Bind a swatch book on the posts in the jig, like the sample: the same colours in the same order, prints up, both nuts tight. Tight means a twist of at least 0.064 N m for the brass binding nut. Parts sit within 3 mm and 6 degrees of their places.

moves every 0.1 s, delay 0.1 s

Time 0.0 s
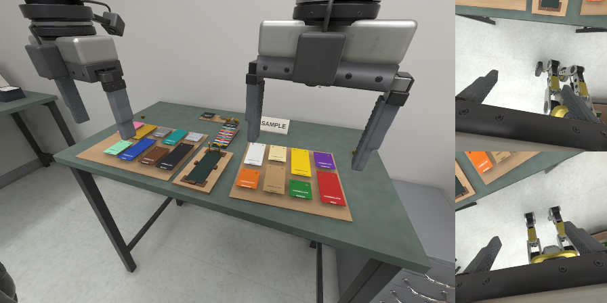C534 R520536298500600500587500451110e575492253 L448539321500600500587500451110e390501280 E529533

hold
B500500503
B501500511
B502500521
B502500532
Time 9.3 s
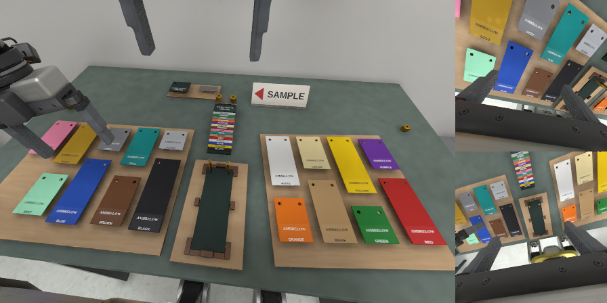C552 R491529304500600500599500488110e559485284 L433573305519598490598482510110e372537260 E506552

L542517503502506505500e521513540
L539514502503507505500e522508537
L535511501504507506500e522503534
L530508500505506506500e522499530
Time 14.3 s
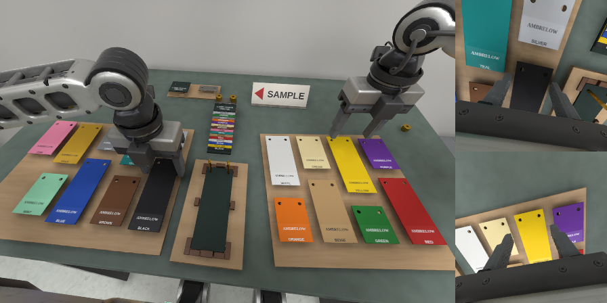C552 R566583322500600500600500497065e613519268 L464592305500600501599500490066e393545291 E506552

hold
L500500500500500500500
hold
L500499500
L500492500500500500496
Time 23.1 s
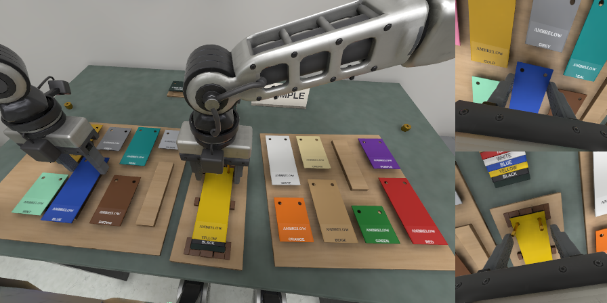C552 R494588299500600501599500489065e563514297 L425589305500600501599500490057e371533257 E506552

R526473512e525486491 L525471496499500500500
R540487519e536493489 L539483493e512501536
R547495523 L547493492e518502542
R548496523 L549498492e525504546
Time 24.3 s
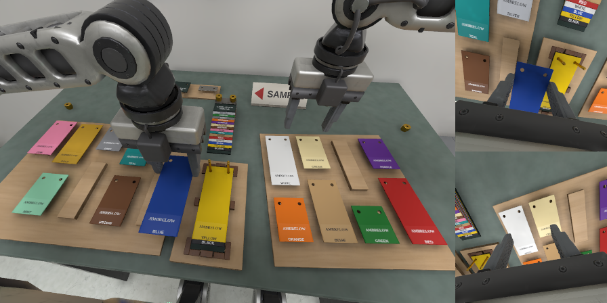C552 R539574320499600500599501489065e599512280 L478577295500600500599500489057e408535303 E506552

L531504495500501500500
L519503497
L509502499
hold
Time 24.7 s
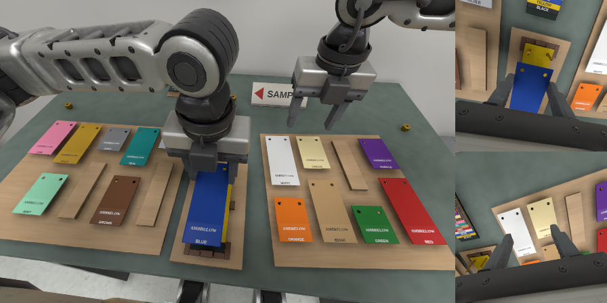C552 R540574321500600500599500489065e599512280 L492579293499600500599501488057e423536309 E506552

hold
hold
L500500508496500501500
L501500515493499501500
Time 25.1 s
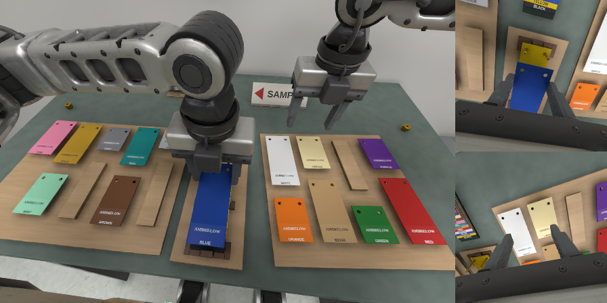C552 R540574321500600500599500489065e599512280 L493579293500600499599500488057e424536309 E506552

L501500515495499501500
L500500511
L500502505
L500505502
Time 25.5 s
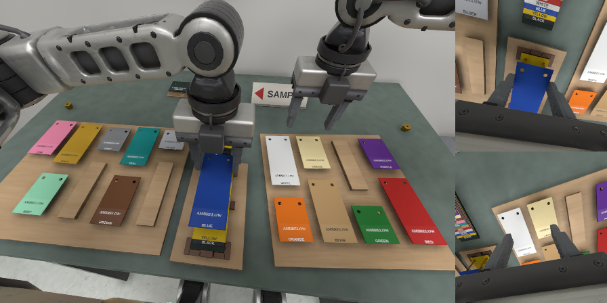C552 R540574321500600500599500489065e599512280 L493579299498600493599501489057e423537309 E506552

L500509500
L500512500
L500514500
L500514500
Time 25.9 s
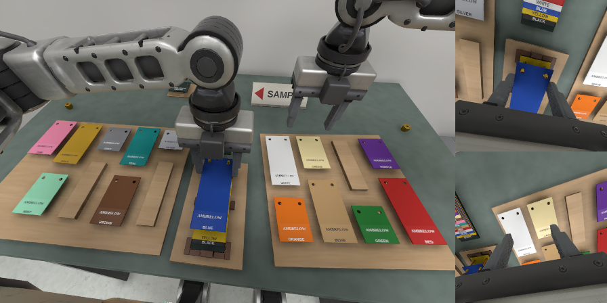C552 R540574321500600500599500489065e599512280 L493585299498600493599501489057e423540309 E506552

L500515500
L500515500
L500510500
L500505500500500500510
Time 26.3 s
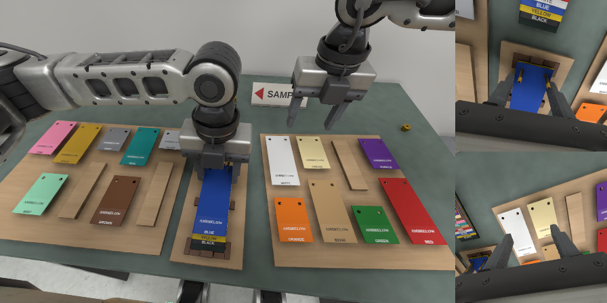C552 R540574321500600500599500489065e599512280 L493590299498600493599501489057e423542308 E506552

L500501500500500500506
hold
hold
R499501500 L500499500
R495506501500499500500 L500494500
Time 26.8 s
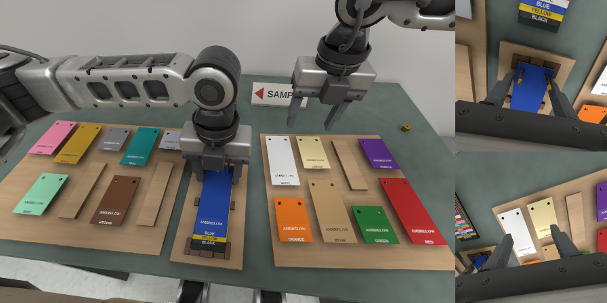C552 R540574321500600500599500489065e599512280 L493591299498600493599501489063e422543308 E506552

R490512501499498500500 L500486500
R482519502499496499500 L497474502
R476525503500495499500 L492467505
R479522503501495500500 L479476514501500500500
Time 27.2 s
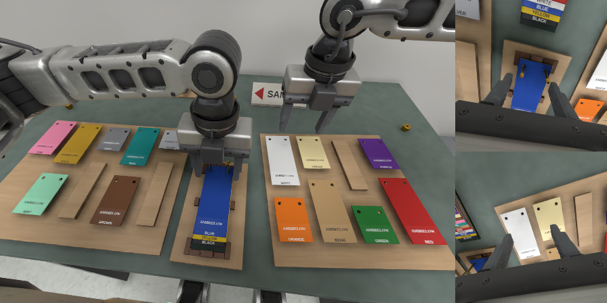C552 R534580322501600499600499493065e593515285 L492582300498600494599501489063e421538308 E506552

R486515502 L467489522502500500500
R493507501500499500500 L461497526
L460500527501500500500
L460501527502500499500
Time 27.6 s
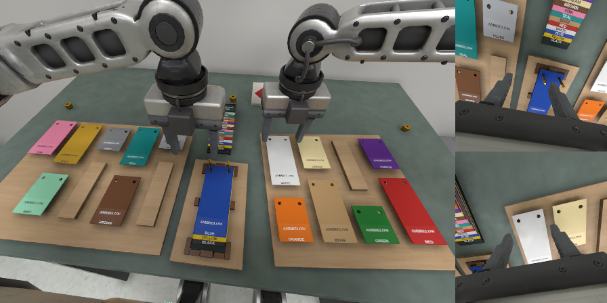C552 R529586322501600500600499497065e590517288 L480577308499600495599501489063e410536304 E506552

L460503526
L460507526502500500500e473499480
L461510526e476497481
L464513524502499500500e481501483
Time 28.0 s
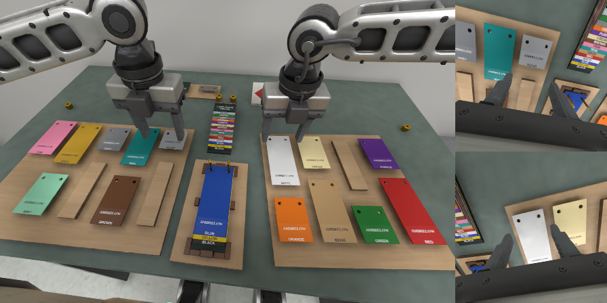C552 R529586322501600500600499497065e590517288 L462579320500600498599500489063e396536295 E506552

L468514522
L477512516501500500500
L486508509
L494504504501500500500
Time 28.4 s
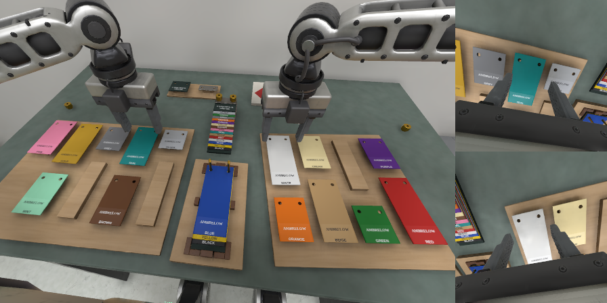C552 R529585322501600500600499497065e590517288 L448585330500600499599500490063e389537289 E506552

hold
hold
hold
R500508500
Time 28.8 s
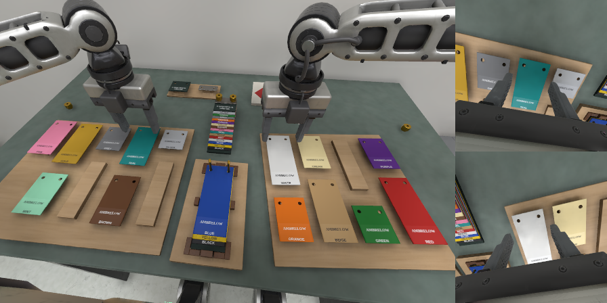C552 R529586322501600500600499497065e590517288 L447585330500600500599500490063e389537288 E506552

R500516500500499501500
R500516500
R500510500500500500500
R500505500
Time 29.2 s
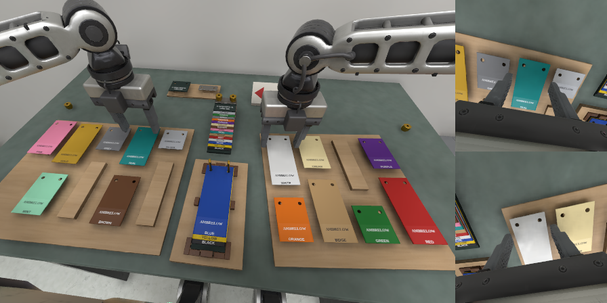C552 R529591322500600500600500498065e590520288 L447585330500600500599500490063e389537288 E506552

R500503500
hold
hold
R499500500500500500489
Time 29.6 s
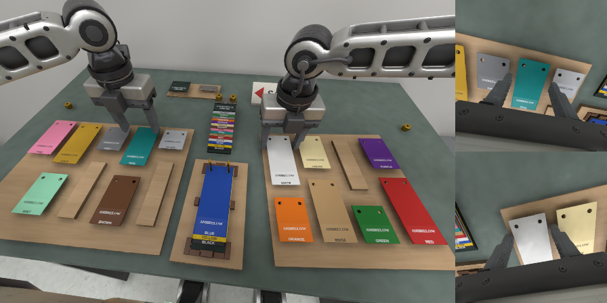C552 R529592322500600500600500497065e590521288 L447585330500600500599500490063e389537288 E506552

hold
R500500500
hold
R500499500500500500496
R500493500
R500485499
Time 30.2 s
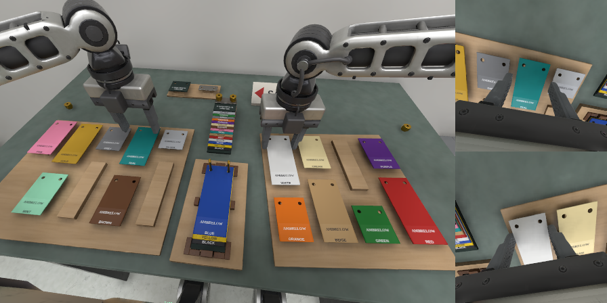C552 R529592322500600500600500497057e590521288 L447585330500600500599500490063e389537288 E506552

R497474497e500484497
R492466494e498479497
R480471484500501500500
R470482475500503500500
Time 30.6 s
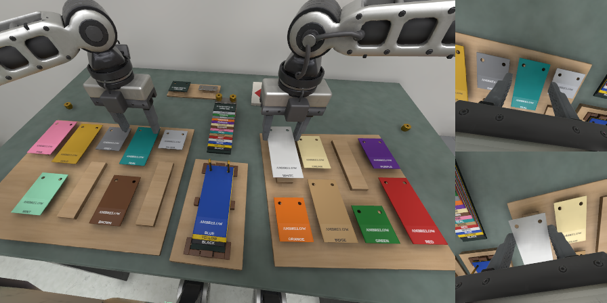C552 R527582321500600500600500497057e590515287 L447585330500600500599500490063e389537288 E506552

R464492471500503500500
R462498469499502500500
R462501469499502500500
R463502469500503500500
